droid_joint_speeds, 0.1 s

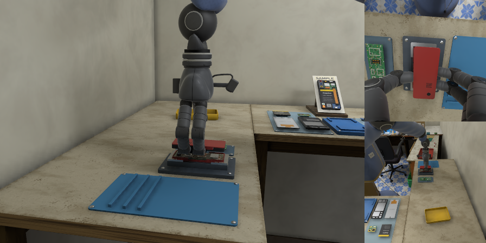R joints 128 23 -124 114 -60 24 85, 684 -67 43, 0 0 -100, -3 100 0, 41, tips 0 -33 158, 15 31 159, -15 31 159. Torso joints 463. Camera 573 552 251, 22 -95 -23, -97 -22 1

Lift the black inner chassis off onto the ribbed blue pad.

[-0.05, -0.27, 0.14, -0.11, 0.03, 0.06, 0.22, 0.83, 0.000, 0.000, 0.000, 0.000, 0.000, 0.000, 0.000, 0.000, 0.000, 0.000]
